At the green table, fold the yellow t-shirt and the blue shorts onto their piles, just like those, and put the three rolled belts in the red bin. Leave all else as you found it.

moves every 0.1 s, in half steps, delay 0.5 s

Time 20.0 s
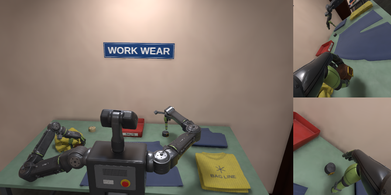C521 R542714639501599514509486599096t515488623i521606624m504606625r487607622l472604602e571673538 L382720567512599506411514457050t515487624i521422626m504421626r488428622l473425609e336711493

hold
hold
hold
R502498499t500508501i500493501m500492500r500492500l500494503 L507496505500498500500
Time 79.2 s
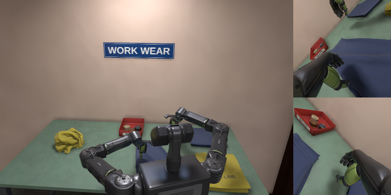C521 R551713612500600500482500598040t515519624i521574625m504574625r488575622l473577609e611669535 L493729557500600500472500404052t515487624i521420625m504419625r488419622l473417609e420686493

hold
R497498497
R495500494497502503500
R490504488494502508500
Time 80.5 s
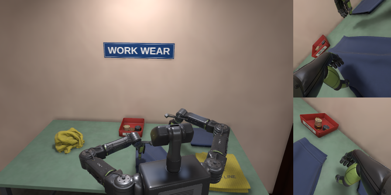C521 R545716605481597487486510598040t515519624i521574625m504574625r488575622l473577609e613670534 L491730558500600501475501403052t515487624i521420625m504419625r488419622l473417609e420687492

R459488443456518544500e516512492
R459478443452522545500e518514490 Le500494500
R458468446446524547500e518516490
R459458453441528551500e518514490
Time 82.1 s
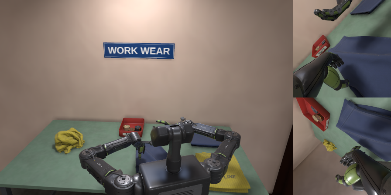C521 R518682586416452524449586493040t515519624i521574625m504574625r488575622l473577609e628679526 L491730558500600501475500403052t515487624i521420625m504419625r488419622l473417609e420686492

R531544516392542548500
R529552504396544544500e505498496
R526552494405544539500e502490499
R524550485413544536500e500490500 Le500498500
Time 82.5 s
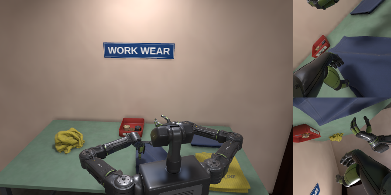C521 R526682599452475584415534461040t515519624i521574625m504574625r488575622l473577609e630679524 L491730558500600501475500403052t515487624i521420625m504419625r488419622l473417609e420686492

R523552478419546533500e500494500
R523544471426548530500e498492501
R522538467432550528500e497488503
R522534464439550524500e497488503
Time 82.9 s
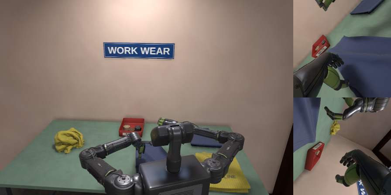C521 R533695601481535592403480487040t515519624i521574625m504574625r488575622l473577609e631679523 L491730558500600501475501403052t515487624i521420625m504419625r488419622l473417609e420686492

R522532464447548520500e497492503
R522526464452548517500e494496505
R521522462457546514500e495492504
R521520462463544512500e497492503
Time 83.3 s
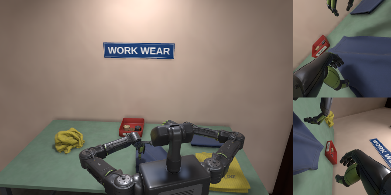C521 R539708594495577563415464538040t515519624i521574625m504574625r488575622l473577609e631677523 L491730558500600501475500403052t515487624i521420625m504419625r488419622l473417609e420686492

R522516464468540508500e498490501
R520512468472536507500
R518510472478534505500
R517508473481530502500
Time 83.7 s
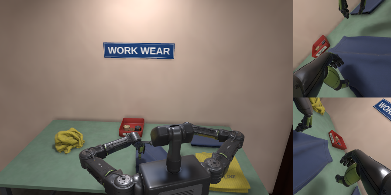C521 R544715585500595532440475576040t515519624i521574625m504574625r488575622l473577609e630676524 L491730558500600501475500403052t515487624i521420625m504419625r488419622l473417609e420686492

R514504476483526501500
R510502481488520502500
R507502484490516500500
R505502488494510499500
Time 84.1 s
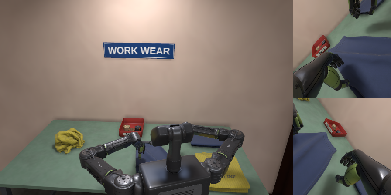C521 R549719578500599511465489593040t515519624i521574625m504574625r488575622l473577609e630674524 L491730558500600501475500403052t515487624i521420625m504419625r488419622l473417609e420686492

R502500493497506500500
hold
hold
hold
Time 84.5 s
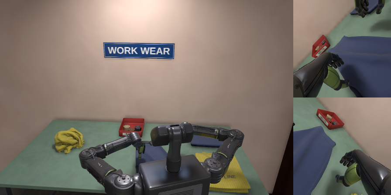C521 R552720573500600501481499598040t515519624i521574625m504574625r488575622l473577609e630674524 L491730558500600501475500403052t515487624i521420625m504419625r488419622l473417609e420686492

R494500489t500494500i500506500m500506500r500506500l500505500 L499502498
R491502479 L499504498
R485508469l500505500 L499510498
R481514461 L500514497
R480520460e491500508 L500516497
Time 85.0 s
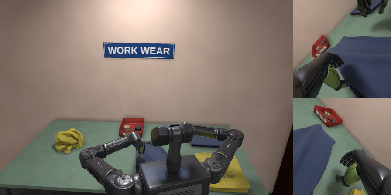C521 R552720573500600500484500599040t515519624i521574625m504574625r488575622l473577609e630674524 L491730558500600501475500403052t515487624i521420625m504419625r488419622l473417609e420686492

R481522461 L499514498
R482522466 L499514498
R485524469 L499514498
R487526472 L499516498
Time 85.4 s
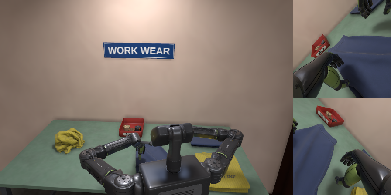C521 R549722567500600500484500599051t515514624i521580625m504580625r488581622l473583609e629675525 L491732558500600501475501403052t515487624i521420625m504419625r488419622l473417609e420687492

R490528475 L499516498
R491532479 L500514497
R492534484 L499514498500500500500
R493538485 L499514498
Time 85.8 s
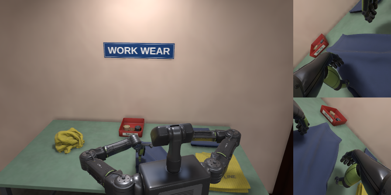C521 R546727561500600500484500599052t515513624i521580625m504580625r488581622l473583609e627675526 L491735558500600501475500403052t515487624i521420625m504419625r488419622l473417609e420689492

R494538487 L500514497
R497532490 L502512499
R498522494e497508503 L500508500
R499510496e498502501 L499502498
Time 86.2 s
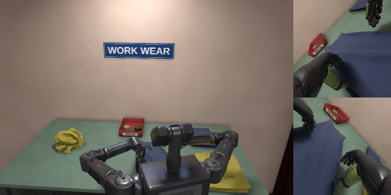C521 R544735556500600500483500599052t515513624i521580625m504580625r488581622l473583609e624679528 L491740558500600500475500403052t515487624i521420625m504419625r488419622l473417609e420691492

Re498496501
hold
hold
hold
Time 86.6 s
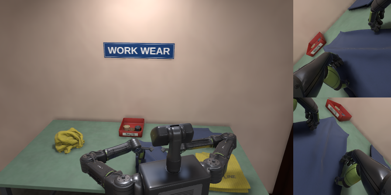C521 R543742554500600500484500599052t515513624i521580625m504580625r488581622l473583609e623683529 L491742558500600500475500403052t515487624i521420625m504419625r488419622l473417609e420693492

R499502498 L499500498
R499504498 L500504497
R500506497 L500506497
R502506499 L500506497
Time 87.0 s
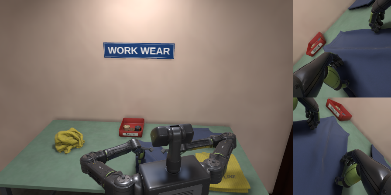C521 R543742554500600500484500599052t515513624i521580625m504580625r488581622l473583609e623682529 L491743558500600500475500403052t515487624i521420625m504419625r488419622l473417609e420693492

R500506500 L499506498
R499506498 L499508498
R499506498 L499508498
R500508497 L499506498
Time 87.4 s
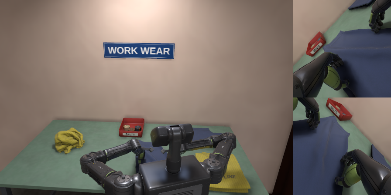C521 R543743554500600500483500599052t515513624i521580625m504580625r488581622l473583609e623683529 L491743558500600500475500403052t515487624i521420625m504419625r488419622l473417609e420693491

Rm500501500 L499506498
hold
L499508498i500500501m500500501
Lt501500501
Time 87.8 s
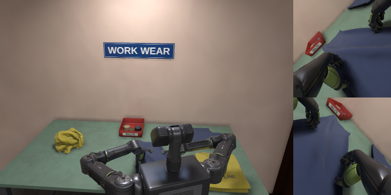C521 R543745554500600500484500599052t515513624i521580625m504580625r488581622l473583609e623684529 L491745558500600501475500403052t515487624i521420625m504419625r488419622l473417609e420695491

Rt501500501 Lm500500501
Ri500501501 L499506498497500500500
hold
R500506497t501505500i500495500m500496500r500495500l500495500 Lt500496500i500505500m500505500r500505500l500505500
hold
Ri500494500m500495501r500495500l500495500 Li500506500m500505500r500505500l500505500
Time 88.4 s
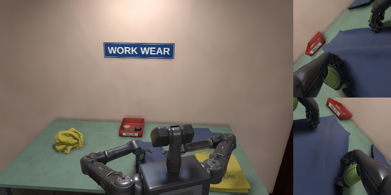C521 R543745554500600501484500599052t515513624i521580625m504580625r488581622l473583609e623684529 L491745558500600501475501403051t515487625i521420626m504420625r488419622l473417609e421695491

Rt500505500i500495500m500496501r500495500l500495500 Lt500495500i500507500m500505500r500506500l500505500
Ri500495500m500495500r500495500l500495500 Lm500505500r500506500l500505500
R502506499t500505500i500494500m500494500r500495500l500495500 Lt500495500i500507500m500505500r500506500l500505500
Rt501506500i500494500m500494500r500495500l500495500 Lt500494500i500508500m500505500r500506500l500505500
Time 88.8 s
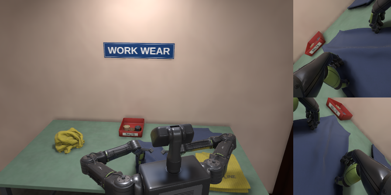C521 R543745554500600500483500599049t515514625i521578626m504578625r488577622l473579609e623684529 L491745558500600500475500403048t515486625i521423626m504423626r488423622l473421609e421695492

Ri500494500m500495500r500495500l500495500 Lt500493499i500508499m500506499r500506500l500505500
Rt500507500i500493500m500494500r500495500l500495500 Lt500493499i500509499m500506500r500506500l500505500
R500506497t500507500i500493500m500494500r500495500l500495500 Lt500493499i500509499m500505500r500506500l500505500
Rt500507500i500492500m500494500r500495500l500495500 Lm500505500r500506499l500505500
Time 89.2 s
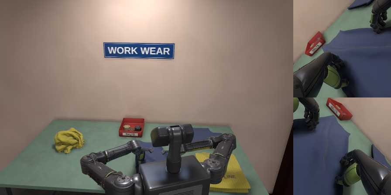C521 R543745554500600500483500599042t514516625i521573626m504573625r488571622l473573609e623684529 L491745558500600500475500403041t515484625i521428626m504428626r488429622l473426609e421695492

Rt501508499i500492499m500494499r500495500l500495500 Lt500494500i500507499m500505500r500506499l500505500
Rt501509499i500492499m500494499r500495500l500495500 Li500507499m500505500r500506500l500505500
Ri500492499m500494500r500495500l500495500 Lt500494500i500507500m500505500r500505500l500505500
Rt500507499i500493499r500495500l500495500 Lt500493500m500505500r500505500l500505500
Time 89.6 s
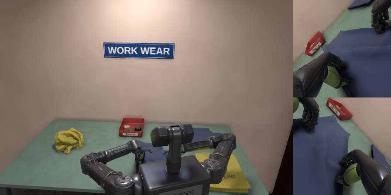C521 R543745554500600500483500599032t514519625i521566626m504566626r488565622l473567609e623684529 L491745558500600500475500403029t515479624i521435626m504434625r488436622l472433609e421695492

Rt500507500i500493500m500495500r500494500l500495500 Lt500493500i499507500m500506500r500506500l500505500
Ri500493500m500494500r500494500l500495500 L499508496t500492500i499509499m500506500r500505500l500505500
Rt500502499i499493499r500494500l500495500 L499508496t500497499i500504498m500506499r500505500l500505500
Rt500501499i499491497m500494499r500494500l500495500 Li500503498m500506499r500505500l500505500
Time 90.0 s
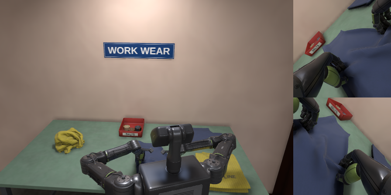C521 R543745554500600501483499599019t515525625i521559626m504560625r488559622l473561609e623684529 L491745558500600500475500403021t515476625i522441626m504439626r487443622l472439609e421695492

Ri499493498m500493499r500495500l500495500 Lm500506500l500505500
Rm500493499l500496500 Lm500505500l501505500
Rt500505499i500499499m500498499 Lm500506500
Rt501517496i499493497m501496497 Lt501485497i499507498m501503498
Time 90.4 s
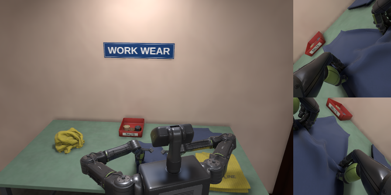C521 R543744554500600501483499599013t515527625i522554627m504556626r487552622l473555609e623684529 L491745558500600500475500403012t515472625i521445627m504445626r487449622l472445609e421695492

Rt502529492i499487495m501493496 Lt502473492i499513495m501506496
Rt503537486i498484492m501490495 Lt503465487i499517493m501508495
Ri498484492 Lt503468487
Rt503535486m501489495 Lm501509496
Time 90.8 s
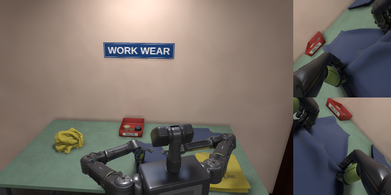C521 R542744554500600501483499599011t515524625i521549625m503551626r487547622l472550609e623684529 L491745558500600500475500403011t515474625i521445625m504450626r487452622l472451609e421695492

Rm502488495 Lt502468487m501510496
Ri498482492 L500506497t502467486i493512495
Ri499481491
Ri498481491m499487494 Li493513494m499510495
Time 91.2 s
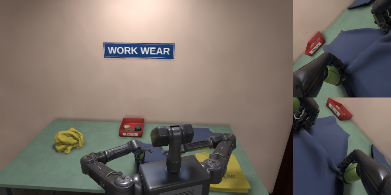C521 R542744554500600501483499599006t515530624i522549625m503552626r487547622l472549609e623684529 L491745558500600500475500403002t517468624i526452624m504451625r487452622l473452609e421695492

R502506499t504534486 Lt501467486i494514494m499511495
hold
Rt504535486m502488494 Li496516493
Rm503488494 Li499517492
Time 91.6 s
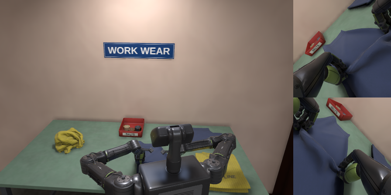C521 R542744554500600501483499599005t515530624i521549625m506552627r487547622l472549609e623684529 L491745558500600500475500403001t518467624i526451625m506451626r487452622l473452609e421694492

Lt502466485
Li499517492
hold
Rt503536485
